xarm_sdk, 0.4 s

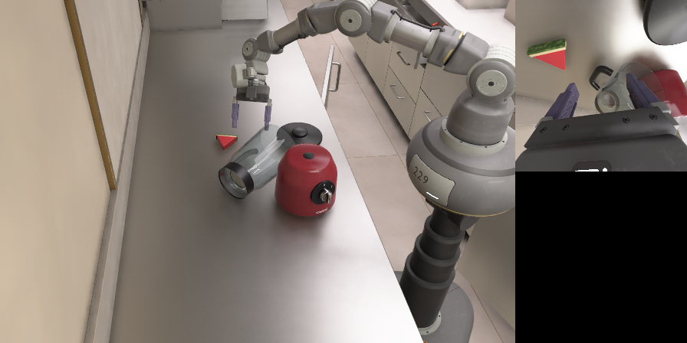R 455 -447 89, 35 46 -82, -79 61 1, 87. Camera 1054 626 918, -39 -67 -64, -87 50 1
arm.set_servo_cartesian([454.6, -446.6, 88.8, 179.3, 35.0, -128.3])
arm.set_gripper_position(789)

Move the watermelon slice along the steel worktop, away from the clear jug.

arm.set_servo_cartesian([458.3, -456.1, 74.1, 179.9, 35.2, -124.3])
